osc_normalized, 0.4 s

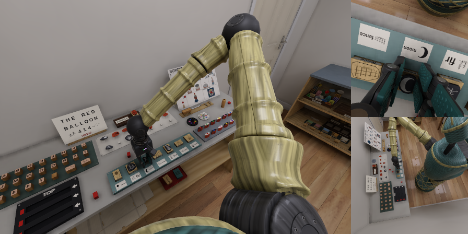R 540 -218 41, 0 0 -100, 11 99 0, 24. Base. Head -40 40. Camera 116 -55 682, 59 -49 -65, -64 -77 0

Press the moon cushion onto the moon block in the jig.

[0.000, -0.002, -0.036, 0.000, 0.000, 0.000, 0.67, 0.000, 0.000, 0.000, 0.000, 0.000]
